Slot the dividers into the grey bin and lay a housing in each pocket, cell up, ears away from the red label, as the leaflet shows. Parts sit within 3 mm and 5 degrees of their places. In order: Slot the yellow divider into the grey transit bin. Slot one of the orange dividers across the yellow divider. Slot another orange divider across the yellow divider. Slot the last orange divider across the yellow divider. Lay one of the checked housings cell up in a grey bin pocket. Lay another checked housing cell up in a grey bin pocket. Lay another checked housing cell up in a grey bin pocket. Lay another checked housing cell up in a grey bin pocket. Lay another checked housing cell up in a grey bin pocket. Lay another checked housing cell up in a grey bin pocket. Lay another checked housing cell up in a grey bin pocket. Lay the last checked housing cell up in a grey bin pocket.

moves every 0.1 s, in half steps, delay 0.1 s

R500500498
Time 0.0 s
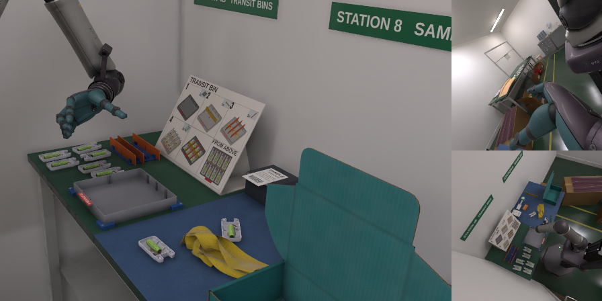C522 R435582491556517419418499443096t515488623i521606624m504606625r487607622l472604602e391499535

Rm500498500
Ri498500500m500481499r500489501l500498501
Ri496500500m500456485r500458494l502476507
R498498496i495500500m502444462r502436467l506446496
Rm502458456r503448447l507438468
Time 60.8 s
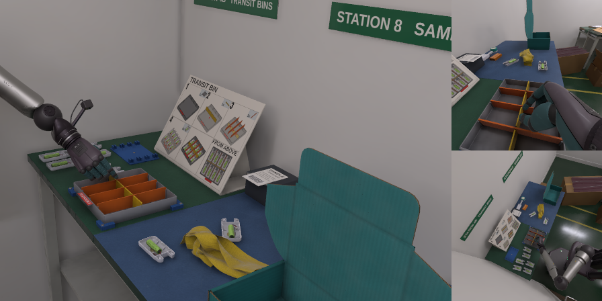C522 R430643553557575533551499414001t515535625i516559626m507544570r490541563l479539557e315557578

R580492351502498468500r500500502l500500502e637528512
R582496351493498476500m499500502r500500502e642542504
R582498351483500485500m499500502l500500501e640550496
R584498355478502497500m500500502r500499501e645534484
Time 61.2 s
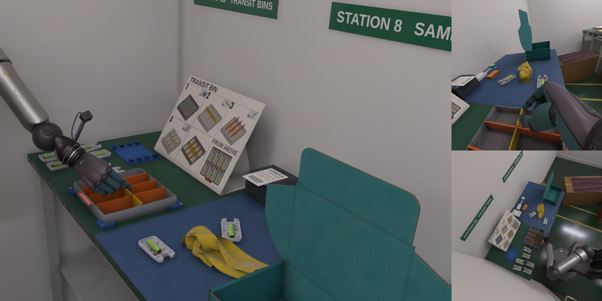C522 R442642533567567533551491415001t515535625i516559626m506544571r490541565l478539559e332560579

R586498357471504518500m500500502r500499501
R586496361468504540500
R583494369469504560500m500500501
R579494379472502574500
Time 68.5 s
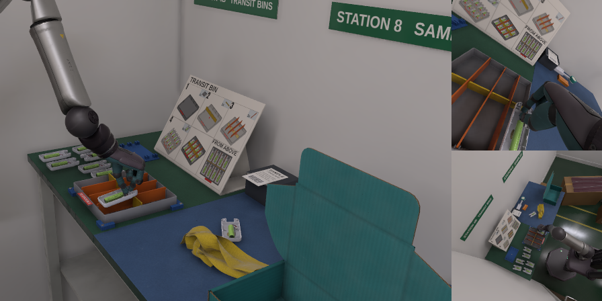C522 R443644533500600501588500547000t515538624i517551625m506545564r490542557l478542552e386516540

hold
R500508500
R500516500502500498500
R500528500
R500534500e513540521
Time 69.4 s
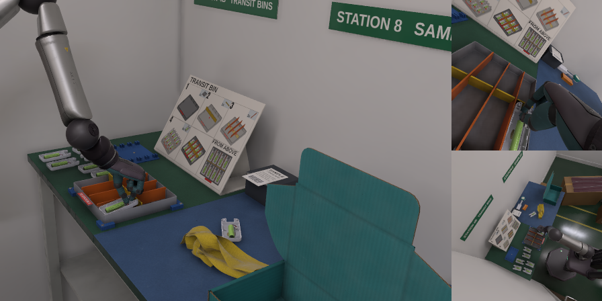C522 R444652534501600502588499547000t515538624i517551625m506545564r490542557l478542552e389523544

R498530496515500479500
R496522494519500475500
R496512494517500475500
R496506494515500479500
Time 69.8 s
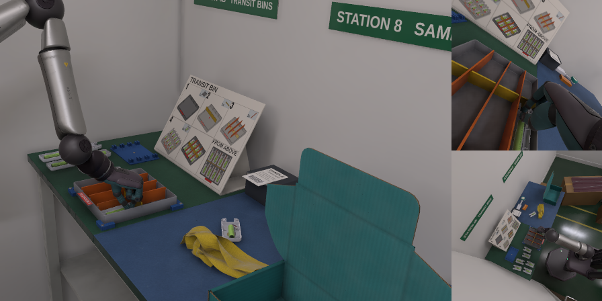C522 R444657534511599510588486546000t515539624i517551625m506545564r490542557l478542552e391532547

R496502494509500485500
R498502496
hold
hold
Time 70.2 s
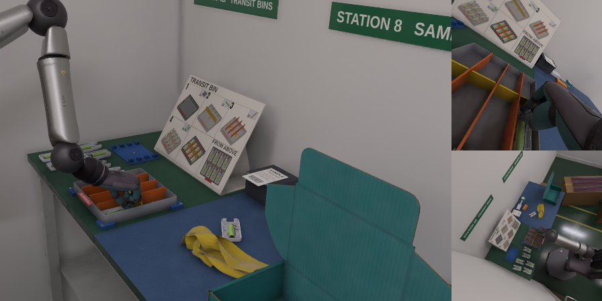C522 R444657534518597514586477545000t515539624i517551625m506545564r490542557l478542552e392537548

hold
R496502496511500485500t500503499i500497499
R494500496520500471500t499500500i500500501
R492496492530500458500t500498500i500503500e530576498
R492494492531500454500t501496500i500504500
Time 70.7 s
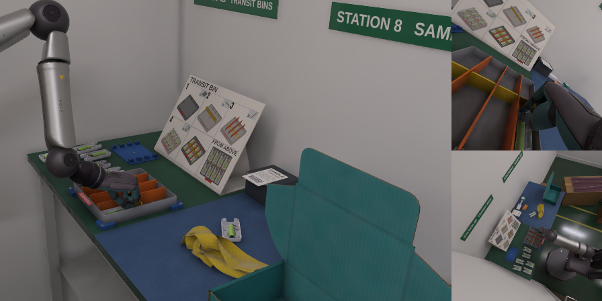C522 R444657534526594520584468543000t515538624i517551625m506545564r490542557l478542552e394539548

R491492490533500452500t501496500
R492486492533500454500
R492468492524500467500
R492446502t500497500
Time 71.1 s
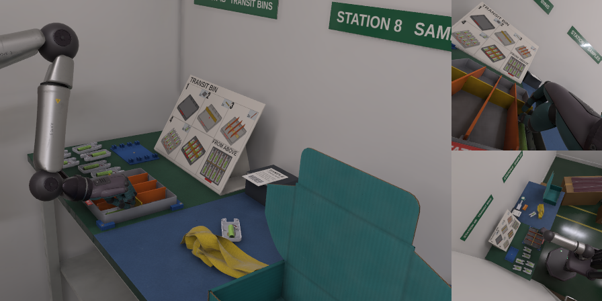C522 R443655534548580535573441536000t515535624i517554625m506545564r490542557l478542552e399553546

R484430537505500490500t499500500i500502500m500500502r500500502l500499501
R472430578504498492500t500501500i499503500m500497504r500500504l501498505
R458448615505498488500m500498505r500499503l500499503e439444554
R452470635507498486500i499503500m500500503r500497504l500499502e435466560
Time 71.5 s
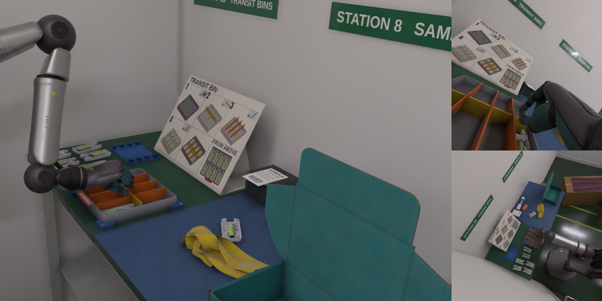C522 R441644541553575539568435533000t515535624i517556625m506543567r490542560l478540554e397548547

R448486645506496494500i499502501m500500502r500498504l501498503
R450494649502496504500m500500502
R454494649493494522500m500500502
R458494645484494539500m500500502r500501501l500500501
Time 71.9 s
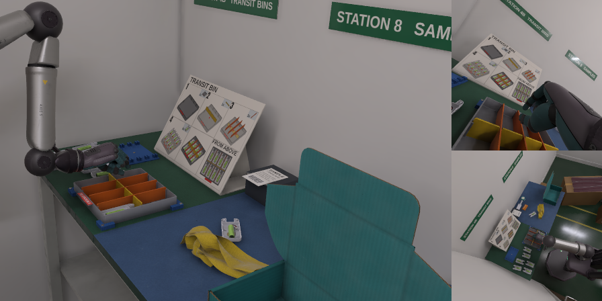C522 R433642567553574541567434533001t515535624i516559626m506543571r490539564l479538558e384539557

R464492632471494552500m500500502r500501501l500501501
R469494616459494560500m500500502r500501501
R474500602452494563500m500500502l500501501
R477508589448496563500
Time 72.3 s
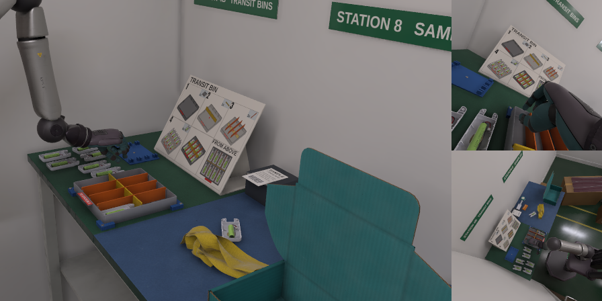C522 R427642585531590530580458543001t515535624i516559626m506543573r490540565l479539559e376524556

R479528579447496559500l500500501
R482546567453498553500
R485558545466498538500
R491558523479498523500
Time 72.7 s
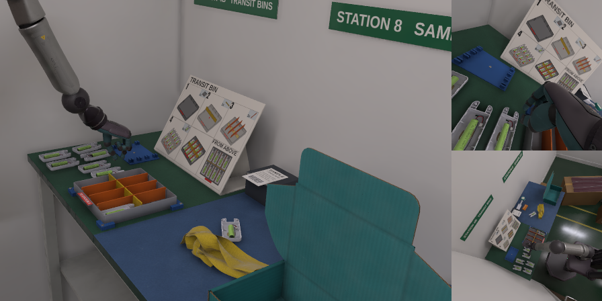C522 R423648597501600503586498551000t515535624i516559626m507543574r490540566l479539560e367517556

R496540504
R500522496
hold
hold
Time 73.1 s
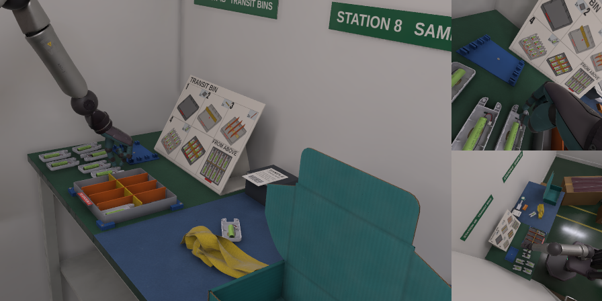C522 R422654598494600497585507552000t515535624i516559626m507543574r490540566l479539560e367523561

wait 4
R500498496
hold
hold
R500500496
R500504496500502500500
R500510496498502500500
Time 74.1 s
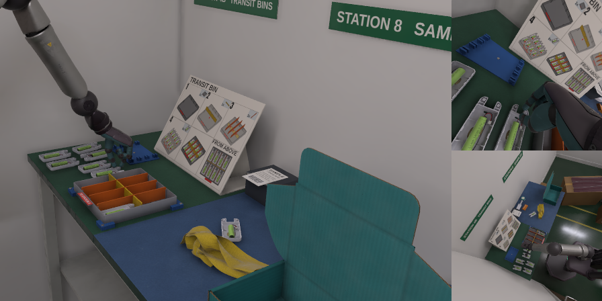C522 R422654598494600497585507552000t515535624i516559626m507543574r490540566l479539560e367523560

R500514498
R500514498
R500514498
R500514496
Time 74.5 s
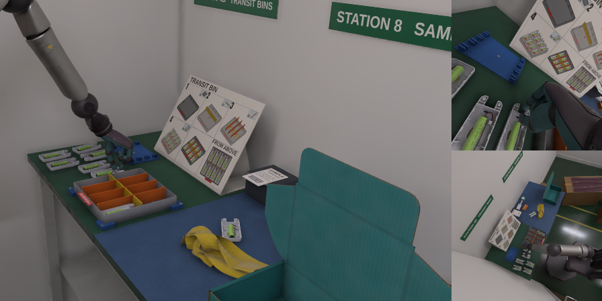C522 R422657598494600496586507551000t515535624i516559626m507543574r490540566l479539560e367525562

R500514496
R500512496
hold
hold
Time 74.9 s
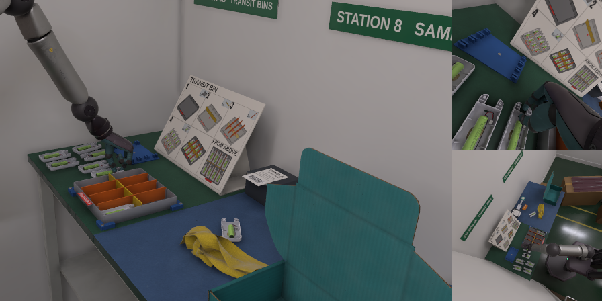C522 R422659598494600496586507551000t515535624i516559626m507543574r490540566l479539560e368527562

hold
Ri501494500
hold
Ri501493499
Rt500504499i501496498l500500499
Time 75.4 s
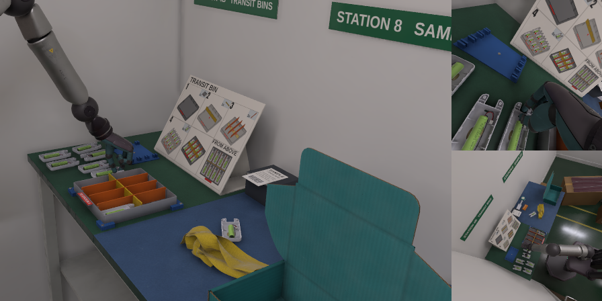C522 R422659598494600496586507551000t515535624i517553626m506543574r490540566l479539560e368527562

R498498498t500508498i501494497m500500497r500500497l500500498
R498486498l501500497
R500470498i501496498m500500497r500500497
R500446498i501495498m500500497r500500497l501501497
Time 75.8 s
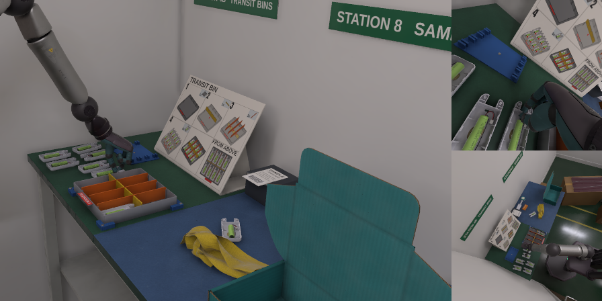C522 R422658598494600496586508551000t515538624i517551625m507543571r490540563l479539557e368527563

R500428498i501494498m500500497
R500426498t501505498m500500497r500500497l500500498
R500436498m500500497r500500497l500500498
R500458496
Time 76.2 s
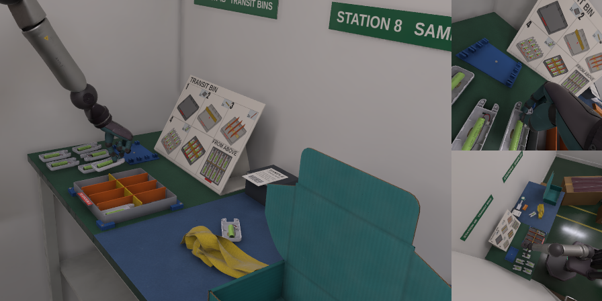C522 R422648598494600496586507551000t515538624i517551625m507543568r491540560l479540555e364520560

Rm500500497r499501498l500501498
hold
hold
Rt501506498m500501499r500501499l500501499
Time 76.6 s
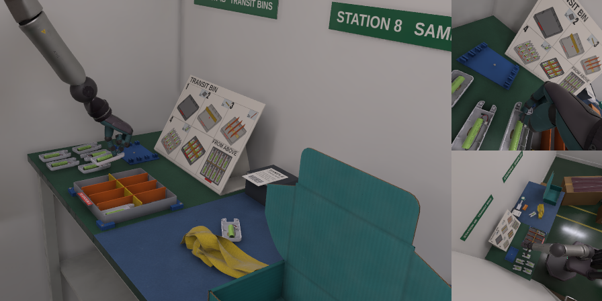C522 R422645598494600496586507551000t515537624i517551625m507543565r490541558l479540552e363517558

hold
R501492488
R506480470
R515476439502502498500
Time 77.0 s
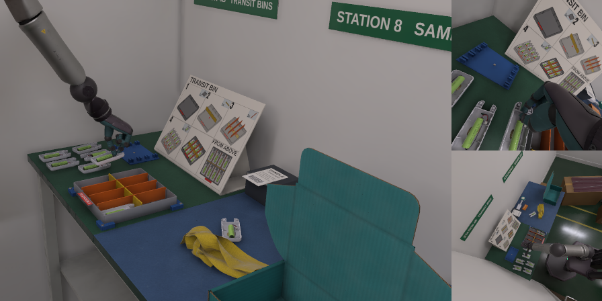C522 R422644597494600496586507551000t515537624i517551625m507544564r490542557l478541552e363516558

R522480403502504498500
R529488372502506498500
R534494356504506498500
R533498348504506498500
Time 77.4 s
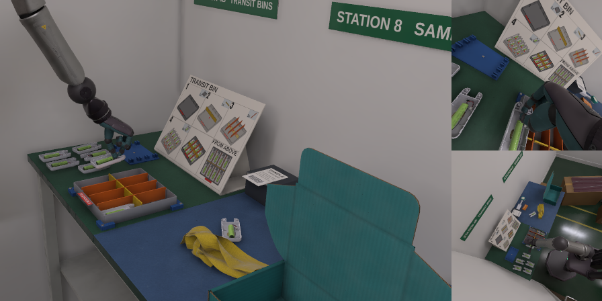C522 R426641583495600497587506549000t515537624i517551625m507544564r490542557l478541552e369511550

R535498346504506498500
R532498352502506498500
R530502362502504498500
R526508386502504498500
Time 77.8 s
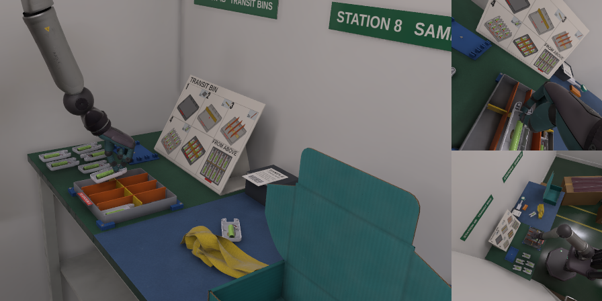C522 R432641559496600498589504546000t515537624i517551625m507544564r490542557l478541552e383506532

R519520415
R511522445
R504516472
hold
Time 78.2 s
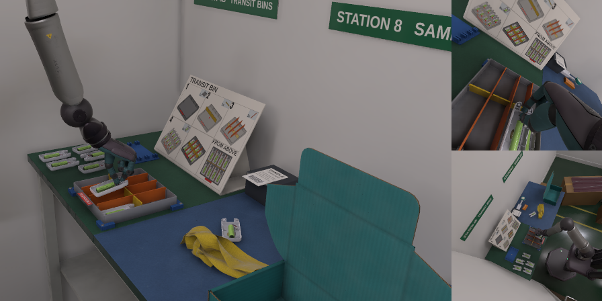C522 R435644546497600499589503545000t515537624i517551625m507544564r490542557l478541552e391507519

hold
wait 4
R498500500
Rt502506498r500501500
hold
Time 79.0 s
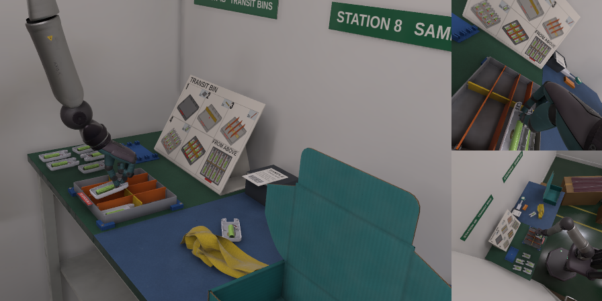C522 R435645545497600499589503545000t515537624i517551625m507544564r490542557l478541552e393508518

hold
R500504498
R502512498502498498500
R502524498
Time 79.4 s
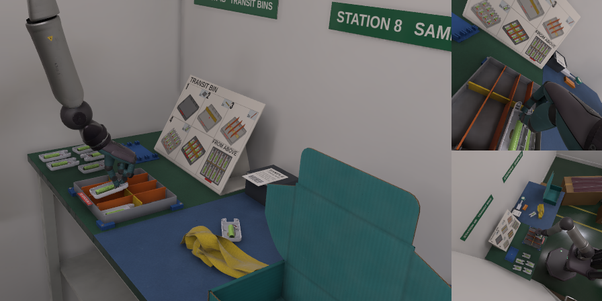C522 R435645545497600499589503545000t515537624i517551625m507544564r490543557l478541552e393508519

R502534498
R500540498
R498542500502500498500
R498540498506500492500
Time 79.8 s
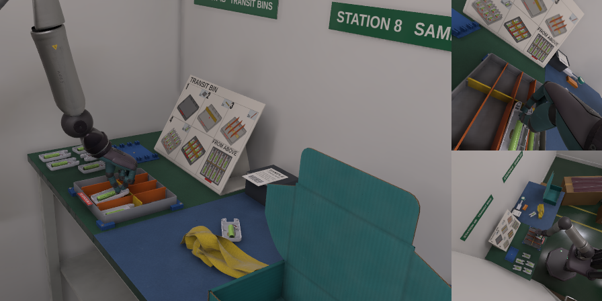C522 R436651545498600500589502546000t515537624i517551625m507544564r490543557l478541552e396512519

R498538498513500481500
R496530496519500475500e532556506
R494522496520500471500e532556504
R494512496519500475500
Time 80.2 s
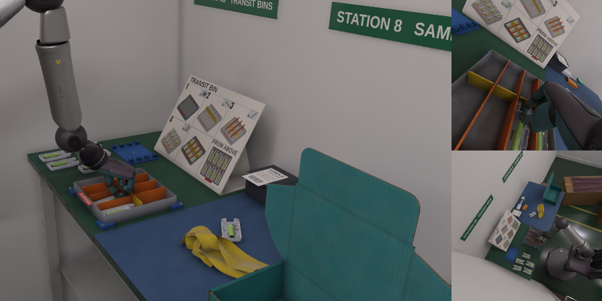C522 R436657545507600507589491545000t516538623i517551624m507544564r490543557l478541552e401520520

R494506496515500479500
R496504496
R496502496506500492500
hold
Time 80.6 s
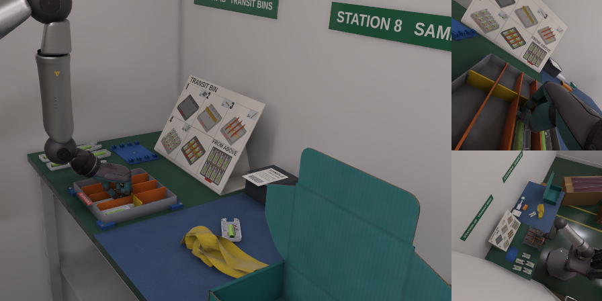C522 R436657545517597514587478544000t516538623i517550624m507544564r490543557l478541552e404525520

R498504498
hold
hold
R498502498511500485500t500502500i500498499
R496498496520500471500t500499500i500499500
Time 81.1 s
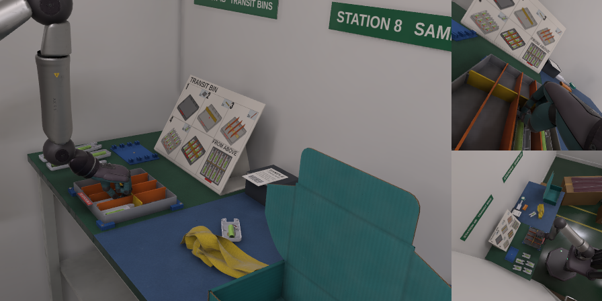C522 R436657545519597515587477544000t516539623i517550624m507544564r490543557l478541552e405526520

R492496494530500460500t500498500i500502500
R492494492531500454500
R490492493533500454500
R490486493531500454500
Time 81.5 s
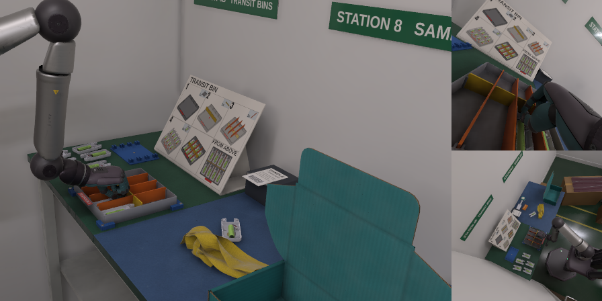C522 R436656545538588528579454539000t516538623i517551624m507544564r490543557l478541552e409535519

R490464495524500467500
R490442505i499503500m500500502r500499502l500499501
R480428539507498490500t500500501i499505501m500500504r500500503l500500503
R465432580506496492500t500499501i499505501r500500504l500499503
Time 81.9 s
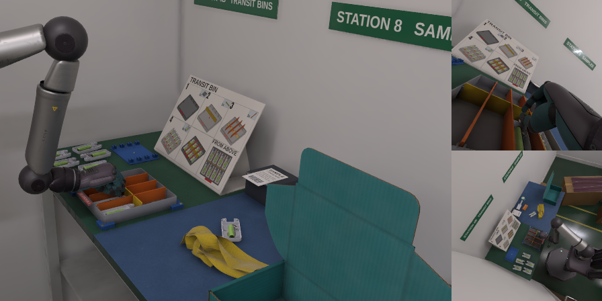C522 R435650545552577538570436532000t515537623i517553624m507544565r490542558l478541552e413545517

R449450617509494487500m500497505r500499503
R440472638513492485500i500502500m500498504r500499502l501498504
R436488646514490493500m500499504r500500502
R438496648508488504500r500500502
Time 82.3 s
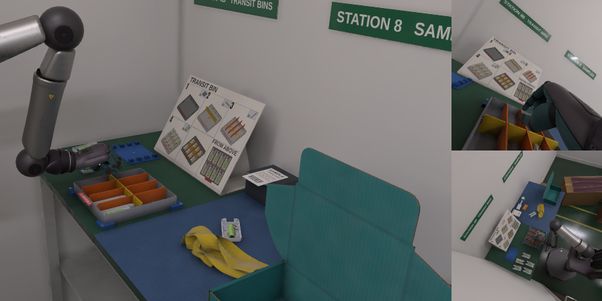C522 R426642567555571545564430531000t515536624i516557625m507542571r490541562l479539557e408542528

R442496648495488520500m500501502r500500502l500500502
R446494643482486537500r500500502
R453492631465488550500m500501502r500500502
R460494614453490557500
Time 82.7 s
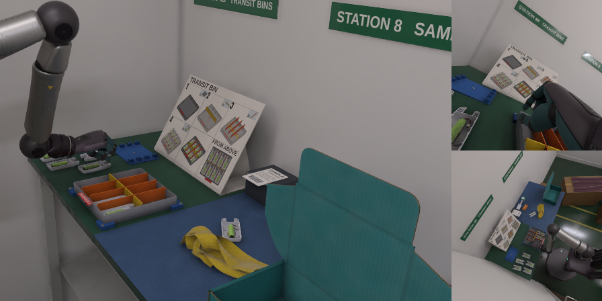C522 R418642587544578545570439538000t515536624i516558625m507543573r490541564l478539559e403539534

R466498600443492559500r500499501
R467506592439492558500
R470514578447494551500r500499501e407440561
R474526564456494543500e412472575
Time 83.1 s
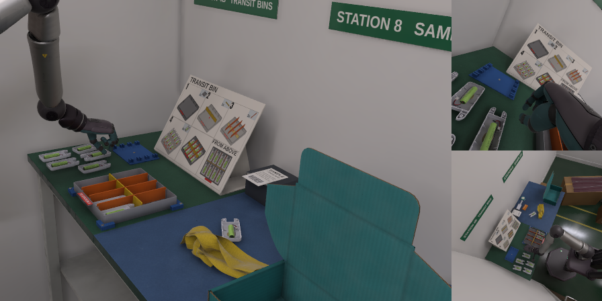C522 R413644602515597517581478554000t515536624i516558625m507544574r490541566l478539559e393522538

R479534549466496534500
R488542535475496525500
R493550520485498515500
R496540508492498508500
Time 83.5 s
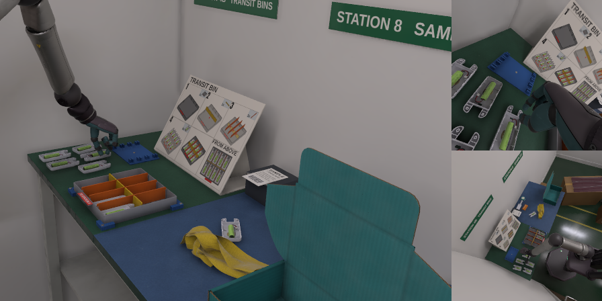C522 R409651610496600498582505557000t515536624i516558625m507544574r490540566l478539559e379521551

R498526500
hold
hold
R500500496
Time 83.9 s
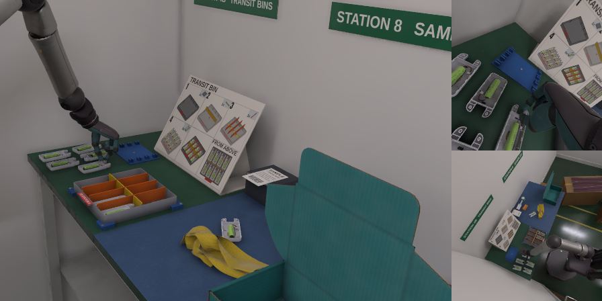C522 R408654610494600496581507558000t515536624i516558625m507544574r490540566l478539559e379523553

hold
R500500496
R500504496500502500500
R500510496
R500512496
R500514496
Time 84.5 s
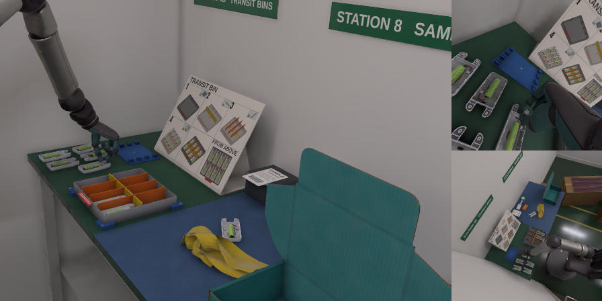C522 R409656610494600496582507557000t515536624i516558625m507544574r490540566l478539559e379525553

R500512496
R500514496
R500514496
R500514496
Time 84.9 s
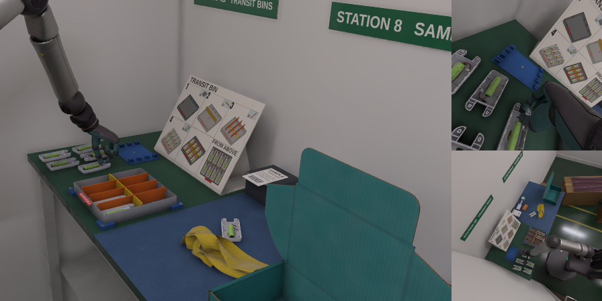C522 R409658610494600496582507557000t515536624i516558625m507544574r490540566l478539559e380526554

R500510498
hold
Rt499499500
hold
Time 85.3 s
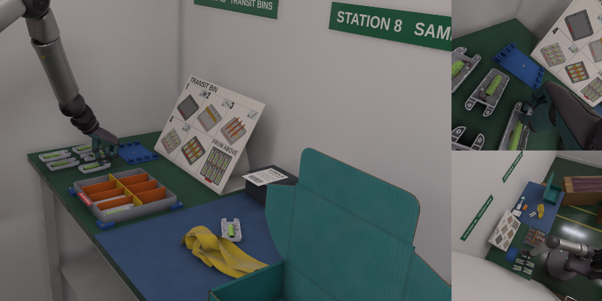C522 R409659610494600496582507557000t515536624i516558625m507544574r490540566l478539559e380527554

hold
Rt500499500i500497500
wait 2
Ri500497500
Ri500497501
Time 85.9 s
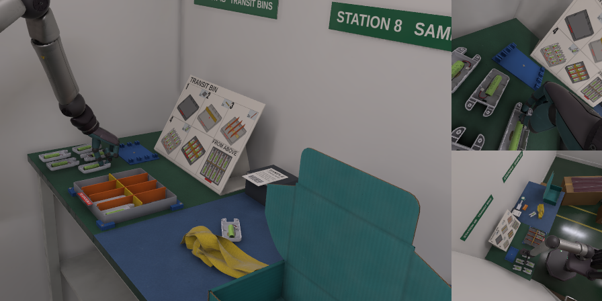C522 R409659610494600496582507557000t515535624i516555625m507544574r490540566l478539559e380527554

Ri500497500
Rt500501500i500499499
Rt501505499i501496498m500500498r500500498l500500499
R498494496t501507498i501495498m500500497r500500497l501500497
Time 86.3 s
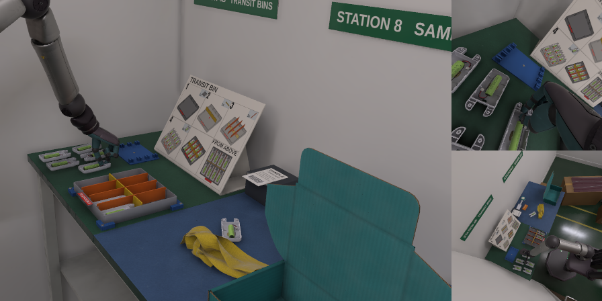C522 R409659610494600496582507557000t515536624i517552625m507544574r490540566l478539559e380527554

R500480496m500500497
R500458498m500500497r500500497
R500436498i501495498m500500497r500500497l501501498
R498426498m500500497l500500498
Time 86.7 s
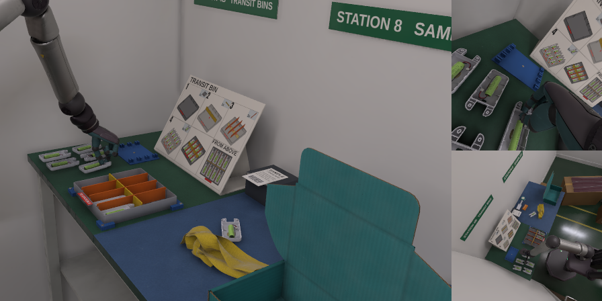C522 R409656610494600496582507557000t515538623i517551625m507544570r490540563l479539556e379523553

R498430498m500500497r500500497l500500498
R498446496m500500497r500500497l500500498
R500468496
Rm500500497r499501498l500501499
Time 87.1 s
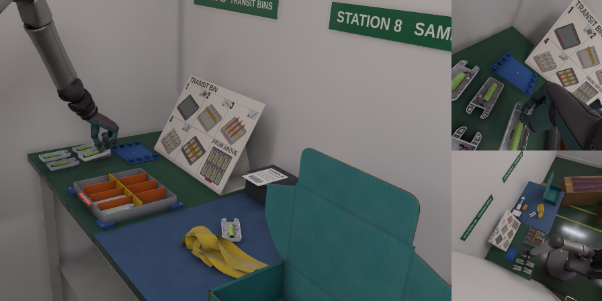C522 R408647610494600496582507557000t515537623i517551624m507544567r491540560l479539554e376517551

hold
hold
Rm500501499r500501499l500501499
hold
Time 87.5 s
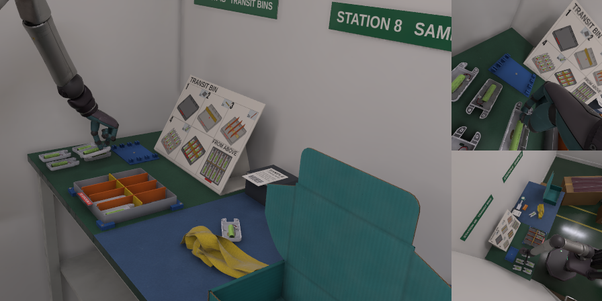C522 R409645610494600496582507557000t515537623i517551624m507544564r490541558l478541552e375516550

R500498496
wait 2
R507486478
R513474455500502498500
R527472416502506498500
R537480384504508496500
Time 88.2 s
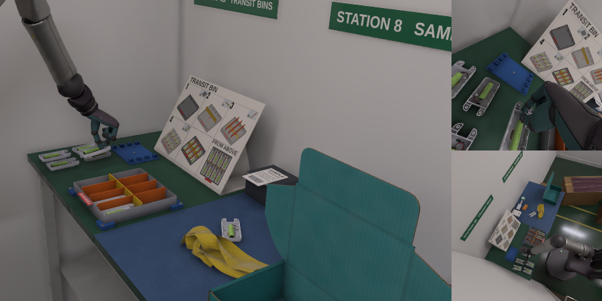C522 R410642605495600496582506556000t515537623i517551624m507545564r490541557l478541552e376512547

R546492359504510496500
R549496349506510496500e578482389
R549498347506510494500e579488379
R547498347506510494500e573494374
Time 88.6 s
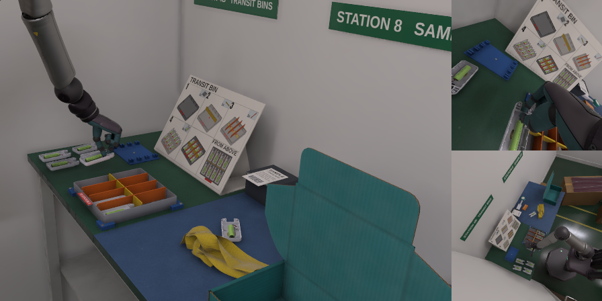C522 R419641582498600499586503551000t515537623i517551624m507545564r490541557l478541552e386508531

R546500355504510494500e561498380
R541502369504508496500
R532512398
R522522429
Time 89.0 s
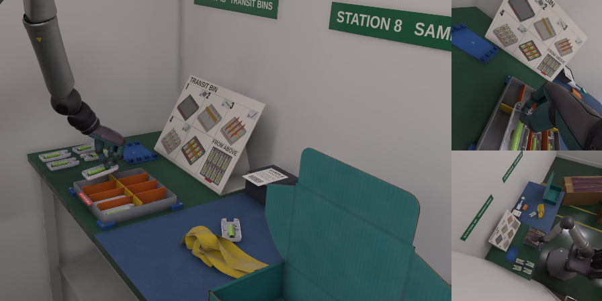C522 R425641563500600501588499548000t515537623i517551624m507545564r490541557l478541552e394508517

R512520459
hold
hold
R498500498500502500500
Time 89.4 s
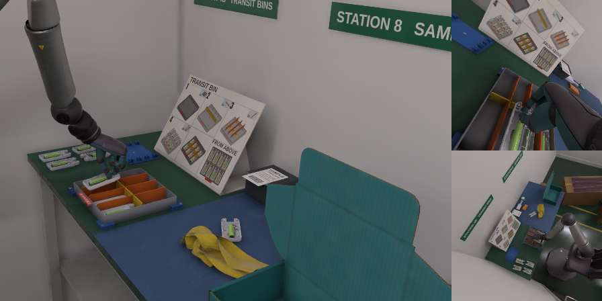C522 R428644556500600501588499547000t515537624i517551624m507545564r490541557l478541552e398511509

hold
hold
hold
R500508500
R500516500
